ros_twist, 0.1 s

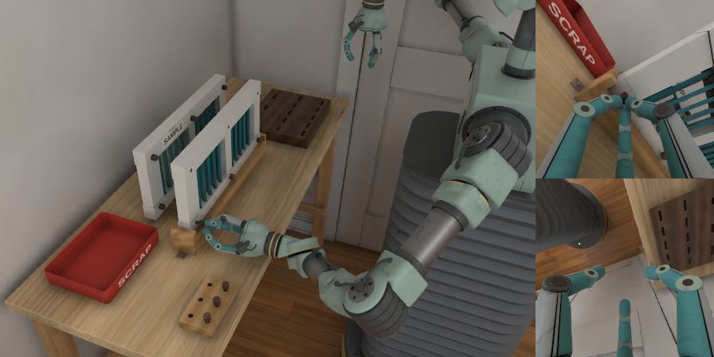R 394 -270 268, 0 0 -100, 64 -77 0, 62, tips 0 -39 147, 33 19 146, -34 20 147. L 608 332 37, 100 1 0, 0 0 100, 7, tips 0 9 147, 11 -6 147, -11 -6 147. Base. Camera 181 1078 847, 28 -74 -61, -93 -37 2

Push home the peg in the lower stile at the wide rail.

right_twist: {linear: {x: 0.000, y: 0.000, z: 0.000}, angular: {x: 0.00, y: 0.00, z: 0.00}}
right_gripper: {position: 0.062}
right_thumb: {thumb_x: 0.000, thumb_y: 0.000, thumb_z: 0.000}
right_index: {index_x: 0.000, index_y: 0.000, index_z: 0.000}
right_middle: {middle_x: 0.000, middle_y: 0.000, middle_z: 0.000}
left_twist: {linear: {x: 0.000, y: 0.000, z: 0.000}, angular: {x: 0.00, y: 0.00, z: 0.00}}
left_gripper: {position: 0.000}
left_thumb: {thumb_x: 0.000, thumb_y: -0.014, thumb_z: 0.000}
left_index: {index_x: -0.015, index_y: 0.010, index_z: 0.000}
left_middle: {middle_x: 0.012, middle_y: 0.012, middle_z: 0.001}
cmd_vel: {linear: {x: 0.000, y: 0.000}, angular: {z: 0.00}}
